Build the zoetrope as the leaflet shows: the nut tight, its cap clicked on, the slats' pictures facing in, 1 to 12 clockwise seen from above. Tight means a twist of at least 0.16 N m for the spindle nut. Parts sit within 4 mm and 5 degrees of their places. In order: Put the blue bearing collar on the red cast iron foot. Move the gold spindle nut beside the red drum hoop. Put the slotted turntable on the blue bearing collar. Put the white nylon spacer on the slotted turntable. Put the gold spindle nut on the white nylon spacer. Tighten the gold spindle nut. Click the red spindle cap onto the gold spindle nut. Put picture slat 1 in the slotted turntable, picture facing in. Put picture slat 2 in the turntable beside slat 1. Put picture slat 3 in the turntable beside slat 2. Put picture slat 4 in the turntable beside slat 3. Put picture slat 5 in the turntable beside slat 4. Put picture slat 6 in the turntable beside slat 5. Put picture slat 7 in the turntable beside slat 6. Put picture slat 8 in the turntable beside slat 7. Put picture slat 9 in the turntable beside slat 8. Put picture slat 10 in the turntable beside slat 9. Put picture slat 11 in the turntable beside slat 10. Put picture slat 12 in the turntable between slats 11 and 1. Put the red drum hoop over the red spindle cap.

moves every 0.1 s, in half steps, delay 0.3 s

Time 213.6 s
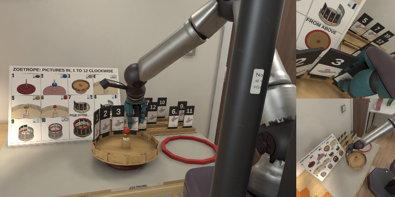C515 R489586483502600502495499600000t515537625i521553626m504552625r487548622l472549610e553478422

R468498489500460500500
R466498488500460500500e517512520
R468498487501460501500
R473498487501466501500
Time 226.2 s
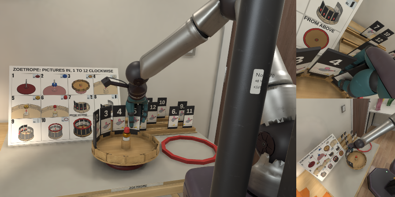C515 R491586483503600499497501600000t515539625i521555625m504552626r488549622l472549609e553478422

hold
hold
hold
R501500499
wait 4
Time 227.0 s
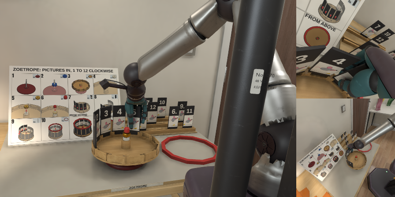C515 R491586483504600499497501600000t515539625i521555625m504553626r488549622l472549609e553478422

R496498498500494500500
R490498498500488500500
R480498497500476500500e508506511
R473500498500468500500
R469500496500462500500
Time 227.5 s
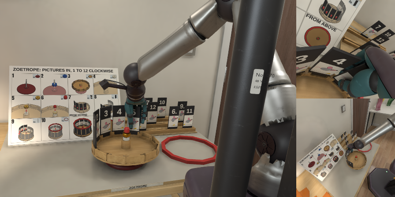C515 R491586483505600499496501600000t515539625i521555625m504553626r488549622l472549609e553478423

R466498494501460501500
R466498491501460501500t500508497i500496499r500499499
R466498488501460501500
R466498488500460500500
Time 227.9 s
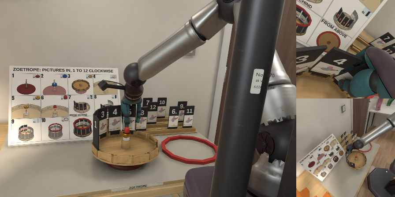C515 R486587483505600500478501597000t515539625i521555625m504553626r488549622l472549609e554479424

R469498488500462500500
R475498488500468500500
R480498488500474500500
hold
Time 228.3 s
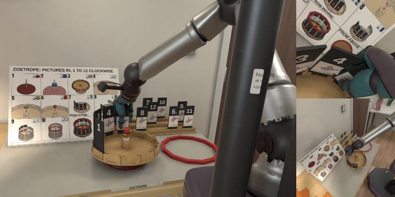C515 R479586481505600501454501589000t515539624i522556626m504553626r487549622l472549609e556481427

hold
R500498497500498503500
hold
hold
